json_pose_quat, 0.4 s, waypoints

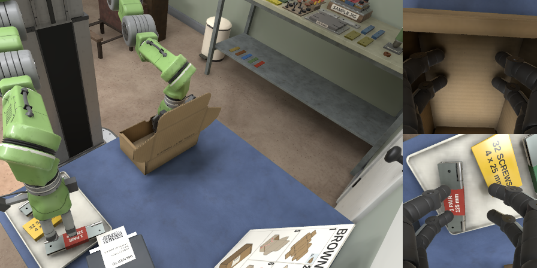R 607 -345 62, 0 0 -100, -95 30 0, 43, tips 18 -30 147, 18 29 146, -18 30 147, -18 -30 146. L 536 49 19, -1 0 -100, 100 0 -1, 59, tips 18 37 146, 18 -38 146, -18 -37 147, -18 37 147. Base. Camera 980 -414 700, -41 58 -71, 71 69 16
{"right": {"position": [0.607, -0.345, 0.062], "rotation": [0.001, -0.592, 0.806, 0.001], "gripper": 0.043, "thumb": [0.018, -0.030, 0.147], "index": [0.018, 0.029, 0.146], "middle": [-0.018, 0.030, 0.147], "ring": [-0.018, -0.030, 0.146]}, "left": {"position": [0.536, 0.049, 0.019], "rotation": [0.003, -0.707, -0.707, 0.003], "gripper": 0.059, "thumb": [0.018, 0.037, 0.146], "index": [0.018, -0.038, 0.146], "middle": [-0.018, -0.037, 0.147], "ring": [-0.018, 0.037, 0.147]}, "base": [0.000, 0.000, 0.000]}

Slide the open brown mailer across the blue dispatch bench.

{"right": {"position": [0.607, -0.344, 0.062]}, "left": {"position": [0.536, 0.050, 0.019], "rotation": [0.004, -0.711, -0.703, 0.002], "gripper": 0.067, "thumb": [0.019, 0.040, 0.146], "index": [0.018, -0.044, 0.146], "middle": [-0.018, -0.038, 0.147]}, "base": [0.007, -0.003, 0.000]}
